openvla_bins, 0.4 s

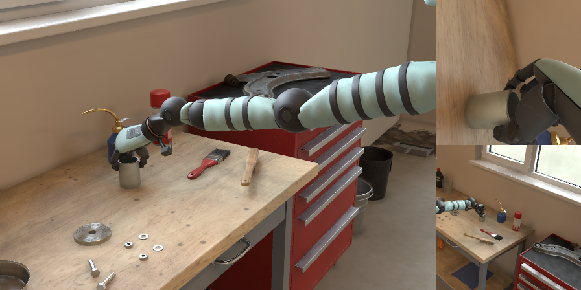R -244 54 1551, -13 62 78, -99 -2 -15, 32, tips 12 14 124, 23 78 125, 5 44 68, -11 40 60, -27 38 55. Base. Camera 677, -1 -93 -37

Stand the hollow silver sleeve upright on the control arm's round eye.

126 108 122 128 129 128 46 128 128 128 128 128 128 128 128 126 128 128 127 128 129 126 128 128 128
